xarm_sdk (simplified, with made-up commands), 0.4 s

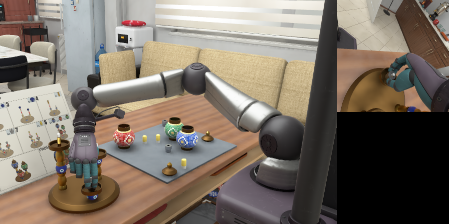R 488 261 75, 0 0 -100, -77 63 0, 19, tips 15 29 124, 24 62 125, 6 63 125, -10 40 63, -21 39 57. Base. Camera -220 772 566, 61 -73 -31, -76 -65 2
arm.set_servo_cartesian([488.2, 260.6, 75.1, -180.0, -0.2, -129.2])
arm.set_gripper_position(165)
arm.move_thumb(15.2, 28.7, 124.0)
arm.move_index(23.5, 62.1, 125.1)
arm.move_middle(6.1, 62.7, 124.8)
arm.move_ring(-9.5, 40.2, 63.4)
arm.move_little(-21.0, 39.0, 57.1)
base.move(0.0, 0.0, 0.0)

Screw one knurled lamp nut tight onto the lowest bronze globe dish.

arm.set_servo_cartesian([488.0, 260.3, 75.3, -179.8, 0.3, -179.3])
arm.set_gripper_position(32)
arm.move_thumb(16.9, 46.8, 118.0)
arm.move_index(22.0, 52.7, 122.3)
arm.move_middle(5.6, 54.4, 121.5)
arm.move_ring(-9.4, 40.2, 58.7)
arm.move_little(-20.5, 39.1, 53.5)
base.move(0.0, 0.2, 0.0)
